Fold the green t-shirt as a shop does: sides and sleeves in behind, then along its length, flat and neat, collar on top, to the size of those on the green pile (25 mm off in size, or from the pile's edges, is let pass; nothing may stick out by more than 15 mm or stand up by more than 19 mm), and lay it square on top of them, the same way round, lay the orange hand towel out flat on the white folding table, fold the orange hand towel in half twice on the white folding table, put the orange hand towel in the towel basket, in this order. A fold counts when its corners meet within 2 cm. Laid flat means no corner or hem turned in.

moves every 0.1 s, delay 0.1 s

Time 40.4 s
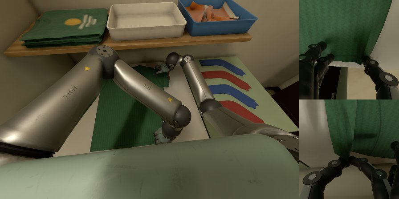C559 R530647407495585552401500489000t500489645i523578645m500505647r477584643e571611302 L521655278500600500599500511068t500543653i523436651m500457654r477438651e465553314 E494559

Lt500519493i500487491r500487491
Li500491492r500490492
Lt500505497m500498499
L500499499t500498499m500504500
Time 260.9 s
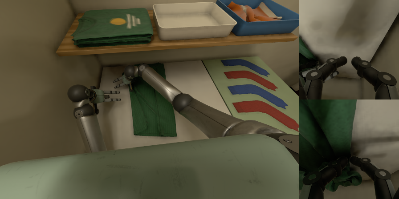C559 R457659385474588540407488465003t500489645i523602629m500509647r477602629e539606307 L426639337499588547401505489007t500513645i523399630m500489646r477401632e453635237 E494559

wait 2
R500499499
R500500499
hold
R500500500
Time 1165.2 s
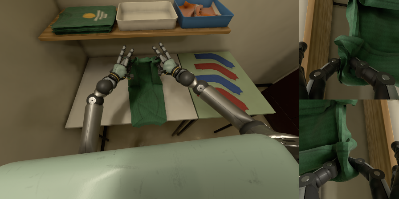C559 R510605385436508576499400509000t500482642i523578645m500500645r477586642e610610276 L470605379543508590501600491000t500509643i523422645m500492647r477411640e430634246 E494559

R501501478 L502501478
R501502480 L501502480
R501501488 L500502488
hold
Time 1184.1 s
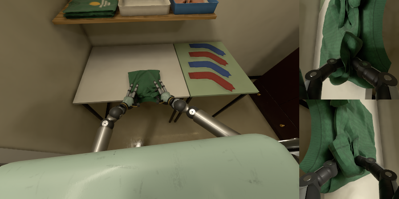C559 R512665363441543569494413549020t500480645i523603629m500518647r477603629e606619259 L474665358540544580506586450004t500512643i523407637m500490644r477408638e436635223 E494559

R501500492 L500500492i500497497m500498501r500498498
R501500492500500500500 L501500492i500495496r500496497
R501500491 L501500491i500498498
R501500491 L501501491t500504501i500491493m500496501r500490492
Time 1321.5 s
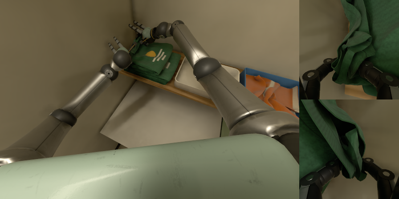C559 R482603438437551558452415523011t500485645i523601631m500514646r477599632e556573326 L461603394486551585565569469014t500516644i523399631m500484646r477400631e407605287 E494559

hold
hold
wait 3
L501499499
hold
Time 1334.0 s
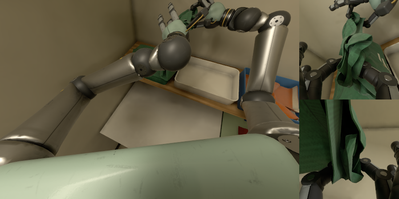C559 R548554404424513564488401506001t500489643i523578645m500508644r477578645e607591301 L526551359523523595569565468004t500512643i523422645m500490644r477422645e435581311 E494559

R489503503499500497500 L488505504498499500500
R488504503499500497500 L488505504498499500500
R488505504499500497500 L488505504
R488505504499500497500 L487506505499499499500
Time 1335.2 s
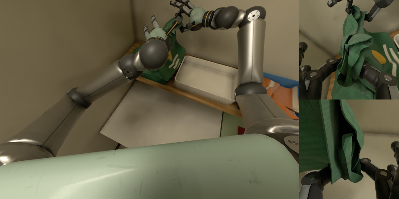C559 R534564411427528562474404513001t500489643i523578645m500508644r477578645e600587308 L512562367518530593572560466004t500512643i523422645m500490644r477422645e426592304 E494559

R490511503498500496500 L489513503498498499500
R490512503498500496500 L490513503498498499500
R490512503498500496500 L490513504498499499500
R489513503498500496500 L490513504498499499500
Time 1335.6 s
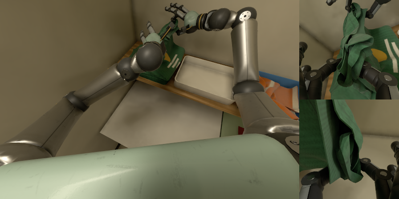C559 R530571413429535561468407515001t500489643i523578645m500508643r477578645e597586310 L508569370516534593574558466004t500512643i523422645m500490644r477422645e422595301 E494559

R489512504498500496500 L490513503497499499500
R489512504498500495500 L490513503497499500500
R489511503499500495500 L489513503498498500500
R490511503498501495500 L489511504498498499500
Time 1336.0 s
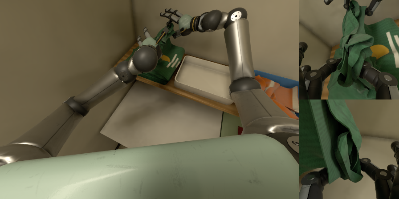C559 R526576415431540560462409518001t500489643i523578645m500508643r477578645e595585312 L504575372515537592574557465004t500512643i523422645m500491644r477422645e421599298 E494559

R489510503498501495500 L489511504497498499500
R488510504498500495500 L489512504497498499500
R489511504498500495500 L489512504497499499500
R490510503498500496500 L489511504497499499500
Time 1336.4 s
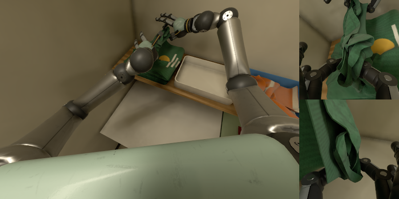C559 R522582418435548559455413521001t500489643i523578645m500507643r477578645e591583315 L499581374513541590576554464004t500512643i523422645m500491644r477422645e420604294 E494559

R489509503498500496500 L490510503498499500500
R489509503498500495500 L490509503498498500500
R490508503498500495500 L490510503497498499500
R490508503498500496500 L490510503
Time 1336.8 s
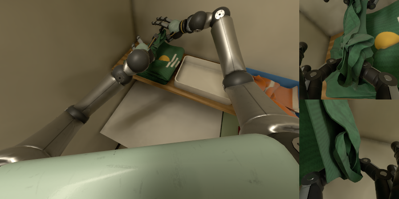C559 R517587420438554557450417524001t500489643i523578645m500507643r477578645e587581318 L495586377511545589577552464004t500512643i523422645m500491644r477422645e420607291 E494559

R490508502498500496500 L490509503498499499500
R491507502498500495500 L490509503497498499500
R491507502498500495500 L492508503497498500500
R491506503498500495500 L493507503497499500500
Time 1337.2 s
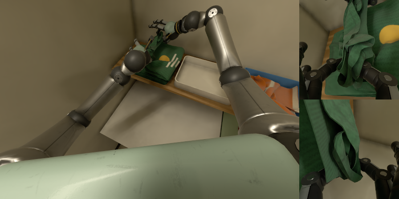C559 R514591422442559555445421526001t500489643i523578645m500507643r477578645e583578321 L492590379510548587578550463004t500512643i523422645m500491643r477422645e421610288 E494559

R491507503498500495500 L492507502497499499500
R491506502498500495500 L492508502497498499500
R492506501498500495500 L492507502498498499500
R492505502499500495500 L492507502498499499500
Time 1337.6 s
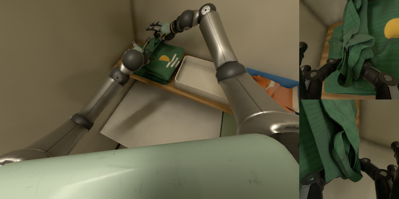C559 R511594424446565553439426529001t500489643i523578645m500507643r477578645e578575323 L488594380508552585580548463004t500512643i523422645m500491643r477422645e423613285 E494559

R492506502498500496500 L492507502497499499500
R492506502498501496500 L493506502497499499500
R492505502498501496500 L494506502498499500500
R495503500499500497500 L496503501499499500500
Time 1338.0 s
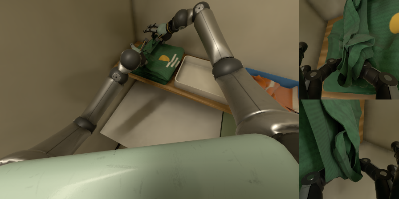C559 R507598426450570552435431531001t500489643i523578645m500507643r477578645e573571326 L486597382508555583580546462004t500512643i523422645m500491643r477422645e426616283 E494559

hold
hold
hold
hold
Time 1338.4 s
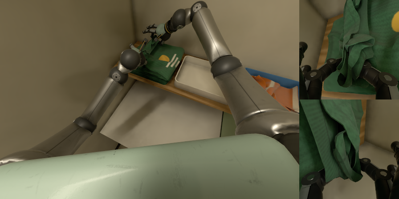C559 R507598426451571551434432531001t500489643i523578645m500507643r477578645e573571326 L485597382507556583581545462004t500512643i523422645m500491643r477422645e426616283 E494559

hold
R498501500500500499500 L497502500499499500500
R496503501499500498500 L496504501
R494505501498500497500 L495505501498499500500
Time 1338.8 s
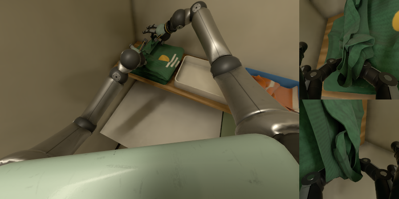C559 R506599426452571551433433531001t500489643i523578645m500507643r477578645e572570326 L484598383507556582581545463004t500512643i523422645m500491643r477422645e426616283 E494559

R494506501498500496500 L494507502
R494506501499500496500 L494508502498499499500
R494506501499500496500 L494508501497499499500
R494506501498500496500 L495507501497499500500
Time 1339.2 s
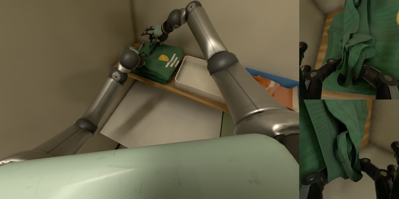C559 R504602428456575549429437533001t500489643i523578645m500507643r477578645e567567328 L482602384506559580582543462004t500512643i523422645m500491643r477422645e428618281 E494559

R494505501498500496500 L495506502498499500500
R495505501499500496500 L495506502498499500500
R495504500499500496500 L495505501
L497503500
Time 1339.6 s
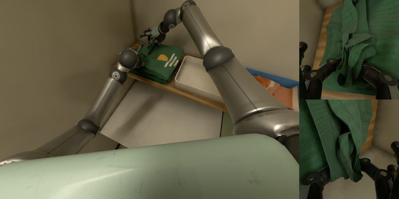C559 R502604429460578547426442534001t500489643i523578645m500507643r477578645e563564329 L481605385505562579582543462004t500512643i523422645m500491643r477422645e429618281 E494559

R499500498
hold
hold
R499498499m500463473 L499498499m500538473
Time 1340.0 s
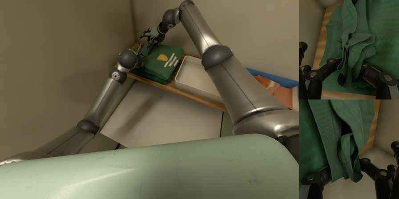C559 R502605429461579547426443535001t500489643i523578645m500507643r477578645e561562329 L480605385505562579582543462004t500512643i523422645m500491643r477422645e429618281 E494559

R497497499t500518490i500505498m500473484r500505498 L497498500t500481489i500494498m500528483r500495497
R496497499t500495499i500514492m500501499r500516491 L497498500t500504499i500486493m500501498r500486492
R497498499t500477502i500519489m500525504r500518489 L497498500t500522502i500482489m500477503r500481489
R498497499t500473501m500531503r500519487 L497498500t500525501i500483488m500472503r500482488
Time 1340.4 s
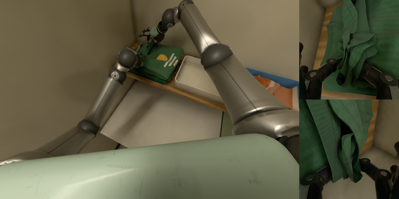C559 R501604430461579547426443535004t500486643i523585641m500508643r477586641e560562329 L479605386505562579582543462007t500515643i523414641m500490643r477414641e429619280 E494559

R498497498t500473501i500512491m500530502r500513490 L497498500t500526501i500488491m500470502r500487490
R497497498t500486500i500508493m500514500r500507495 L497498499t500522500i500491493m500486501
Rt500493500m500504500r500503497 L498498499t500517499m500496500
R498497498i500503497 L498498499i500498498m500502500
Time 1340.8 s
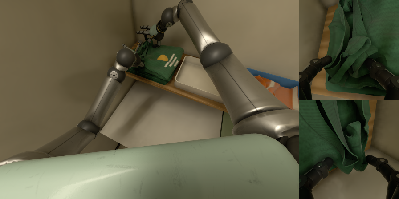C559 R500604430461579547426443535058t500462644i523601630m500537646r477603629e559560329 L478604386505562579582542462061t500541644i523397629m500462647r477398630e430619280 E494559

R498497499t500502500m500496500 L498498500t500504500m500503500
R498497499t500507500i500496503m500490499r500499501 L498498500t500488500i500502502m500515498r500503503
R498497498t500512499i500494505m500484498r500497502 L498498500t500476497i500506505m500529492r500505504
R498498498i500494505m500488498r500495504 L498498500t500469494m500536487r500506505
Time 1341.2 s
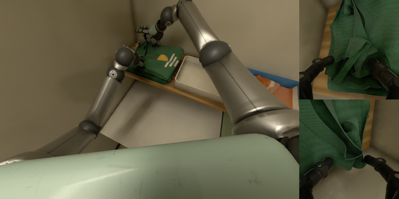C559 R499603430461579547426443535050t500464645i523601630m500532646r477598633e557559329 L477604387505562579582542462052t500539644i523398630m500470646r477399630e430619280 E494559

R498498498t500508499i500494505m500493499r500494505 L498498500t500477495i500506505m500523492r500506505
R498497498t500505500i500494505m500498500 L497498500t500487498i500506505m500506500r500506505
R497497498i500493504m500500501r500500499 L497498499t500496502i500507505m500495506r500507505
R498498498t500497501i500508494m500506502r500509493 L498498499t500500503m500492507r500507505
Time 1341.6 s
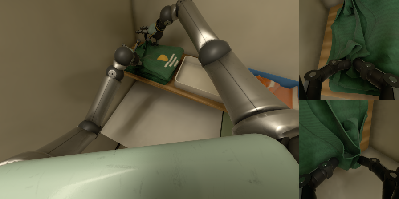C559 R498602431461579547426443535031t500474644i523592637m500523645r477591638e556558330 L476603387505562579582542462003t500514640i523406637m500494640r477407637e431619280 E494559

Rt500492501m500510502r500511491 Li500505504r500507504
Rt500489501i500509493m500512501r500510492 Lt500501502i500504503r500506504
Ri500504497 Lt500508502i500489492m500489503r500488491
Rt500494500 Lt500511502i500490492m500486503r500487491
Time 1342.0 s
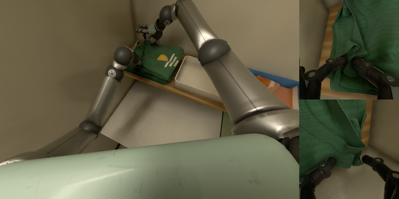C559 R498602431461579547426443535050t500466645i523601630m500533647r477601631e556558330 L476603387505562579582543462011t500516643i523410639m500487645r477411640e431619280 E494559

Lt500514501i500491493m500484502
Lt500514501m500486501r500493494
Lt500513500i500496496m500487500
Lt500510500i500496497
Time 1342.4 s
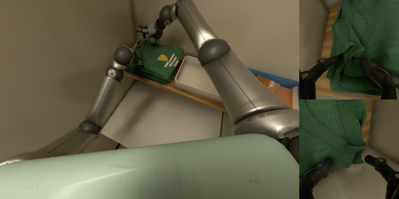C559 R498602431461579547426443535055t500463645i523603629m500535647r477602630e556558330 L476603387505562579582543462044t500531645i523402634m500470647r477399631e431619280 E494559

Li500496496
Li500495495
Li500496496
hold
hold
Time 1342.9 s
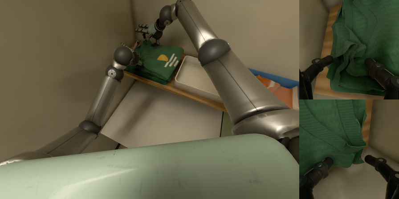C559 R498602431461579547426443535055t500463645i523603629m500535647r477602630e556558330 L476603387505562579582543462054t500537645i523402633m500465647r477399631e431619280 E494559

hold
R500496497501500501500t500503500m500497500 L500495498499499500500t500497500i500495495m500504500
R499493497501500502500t500507500m500493500 L501491498t500493500m500507500
R499492497501500502500t500510500m500490500 L502489499498500499500t500490500m500510500
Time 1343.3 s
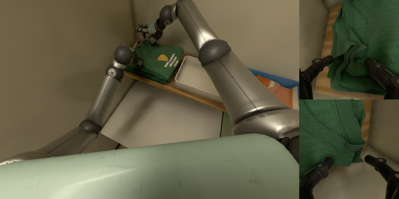C559 R498601431460578547426442534051t500464645i523603629m500533647r477602630e557558330 L476601387504562578582542462050t500535645i523402633m500467647r477399631e432618281 E494559

R499492497501500502500t500507499i500499501m500490498r500500499 L502489500498500499500t500498500m500502500
R499493496501500502500t500521494i500496504m500470489r500498502 L503489500498499500500t500491498i500497497m500514496r500500499
R498492496501500502500t500501500i500500499m500499500r500501499 L503489500498499500500t500499500i500495496m500502500r500498498
R497492497501500502500t500501501i500501499m500501502 L504490500498499499500t500496500m500504500r500498498
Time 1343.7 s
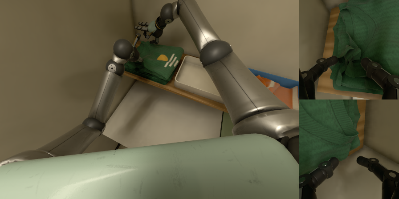C559 R497598431458577548428439534020t500477643i523601630m500514642r477599632e558559329 L477598387504565576583540461035t500529644i523402634m500476645r477400632e436617283 E494559

R496492497501500503500m500513505 L505490501498499499500t500499501m500500501
R496493496t500497501 L507492502498499499500t500486496i500499499m500520493r500499499
R496493496500499502500i500503497 L508493503498499498500t500500501i500498498m500500501r500497497
R495492497500499502500 L507494503498500498500t500499500m500500501
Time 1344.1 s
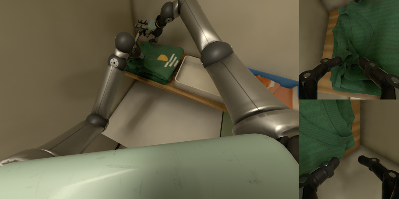C559 R496595430455575549430436533033t500474645i523601631m500524646r477601631e559559329 L480594389505567574584537461017t500521643i523400632m500487643r477401632e441614288 E494559

R495494497 L507495503498500499500t500503502m500490504
Ri500503497 Li500497497m500495501
L501498499
R500499497
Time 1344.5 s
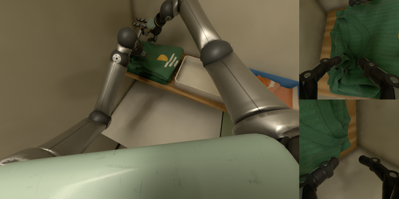C559 R494594430454574549431436533034t500473645i523600631m500525646r477601631e558559329 L482593390505569573585536460029t500524645i523400632m500477647r477401632e443612289 E494559

Li500496497
R500499497500500501500t500501500i500502498m500499500
R499499497499503503500t500502500m500497500 L500499499501500500500i500497497
R498499497498506505500t500507498i500500499m500490497r500499500 L500500499i500499499
R497498497497507506500t500501500i500503497m500499500r500502498 L500501499502501501500
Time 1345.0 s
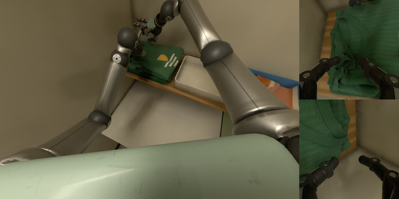C559 R494594430453574549432435534033t500474645i523600632m500524646r477601631e559560329 L482593390505568573585536461030t500524645i523397629m500477646r477401632e443612289 E494559

R497498496497507507500i500503498m500502501r500503497
R497499496497508507500i500502498r500504496 L500500498502501501500
R498499496496508507500i500504496r500504496 L501500498502501501500
R498499496496508508500 L501501498502501501500
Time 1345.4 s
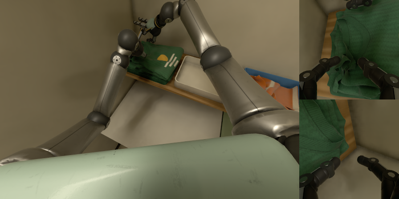C559 R493593429452571551445430546030t500475644i523600632m500523647r477599632e560564329 L482594390505566575583538460030t500524645i523397629m500477646r477401632e440613288 E494559

R497499497496508508500 L500500498502501501500
R497499497496509508500 L500500498502501501500
R496498497496510508500 L500501499503501501500
R497499497496510508500 L500501499503501501500
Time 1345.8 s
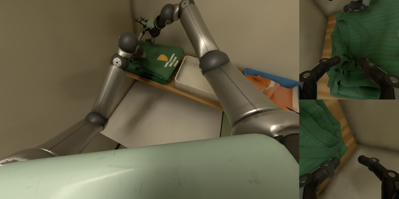C559 R492593429450569553461428557031t500475645i523603629m500524647r477599632e560569327 L483594390505564577582541460030t500524645i523397629m500477646r477401632e438613288 E494559

R496500496496510509500 L500501498502501501500
R496499496496510509500 L501501498502501501500
R497499497496510509500 L501501498503502501500
R497499497496510509500 L501500499503502501500
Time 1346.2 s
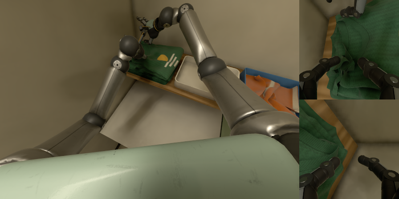C559 R491593428450566556480428566031t500475645i523603629m500524647r477599632e560575326 L483595390505561579581544461030t500524645i523397629m500477646r477401632e435614287 E494559

R497500497495510509500 L501501499502501501500
R497500497495510509500 L500501498502501501500
R497502497496510509500 L500501498503501501500
R496503497496510509500 L501500499503501501500
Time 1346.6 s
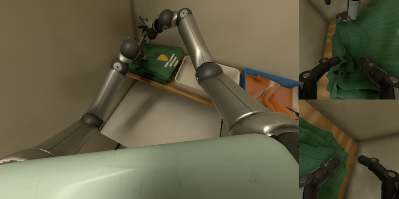C559 R490594428450563559498431572031t500475645i523603629m500524647r477599632e560579325 L484596390506559581580546460030t500524645i523397629m500477646r477401632e433614287 E494559

R496503498496510509500 L501500499502501501500
R497503498496509508500 L500501498502501501500
R497505498496509507500 L500501498502501501500
R497505497497509507500 L500500499502501501500
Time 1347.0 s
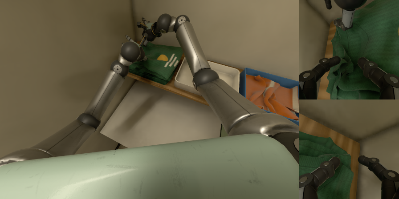C559 R489595428450561562517437576031t500475645i523603629m500524647r477599632e558584322 L484596390506556583578549461030t500524645i523397629m500477646r477401632e430614286 E494559

R497505497497508507500 L500500499502501501500
R498505498497508507500 L501500498502501501500
R498504498497508507500 L501500498502501501500
R497505498497507507500 L501501499502501501500
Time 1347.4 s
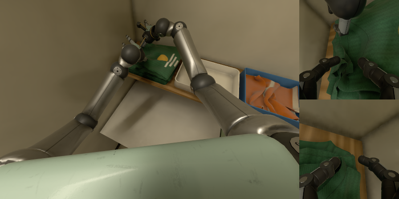C559 R488598428452559565534444575031t500475645i523603629m500524647r477599632e557589320 L484597390506554584577551461030t500524645i523397629m500477646r477401632e427613286 E494559

R497504498497506506500 L500501499502501501500
R499503498498504503500
hold
hold
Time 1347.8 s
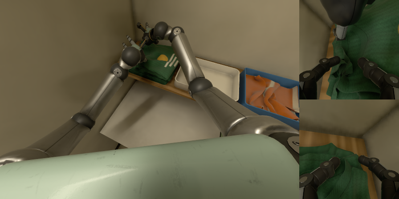C559 R487600428453558567544450574031t500475645i523603629m500524647r477599632e555592318 L485597390507552585576553462030t500524645i523397629m500477646r477401632e425613286 E494559

hold
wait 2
R500498499
hold
hold
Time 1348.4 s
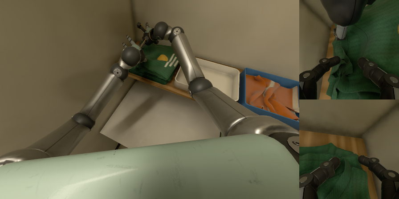C559 R487600428454558567545450574031t500475645i523603629m500524647r477599632e555592318 L485597390507552585576553462030t500524645i523397629m500477646r477401632e425613286 E494559

hold
R500501498 L500503499
R500504498 L500507499
R500506499 L499509500
R500506499 L499509500
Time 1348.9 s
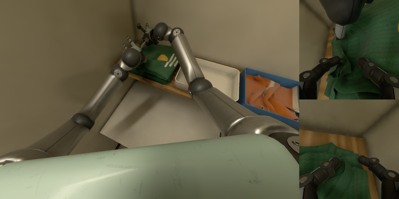C559 R487602428454558567545450574031t500475645i523603629m500524647r477599632e556593318 L484600391507552585576553462030t500524645i523397629m500477646r477401632e423613286 E494559

R499506498 L499509501e498500499
R500505498 L498507501e499501500
R500504499 L496505502e500501499
R501503501 L494503503e501502499
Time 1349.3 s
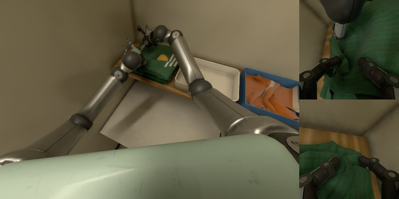C559 R487604428453558567545450574031t500475645i523603629m500524647r477599632e556594317 L484603392507552585576553462030t500524645i523397629m500477646r477401632e422613285 E494559

R501502502 L493502504e502501499
R502502503 L493502503e502502499
L496500501e502500500
Lt500501500e502500501
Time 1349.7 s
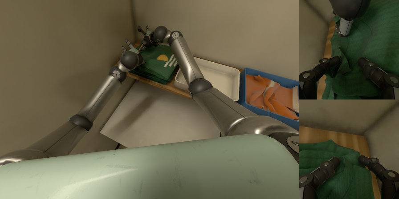C559 R487605429453558567544450574031t500475645i523603629m500524647r477599632e556593318 L481604393507552585576553462030t500524645i523397629m500477646r477401632e422614285 E494559

L500499499
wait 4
L501499499
hold
hold
Lt500499499
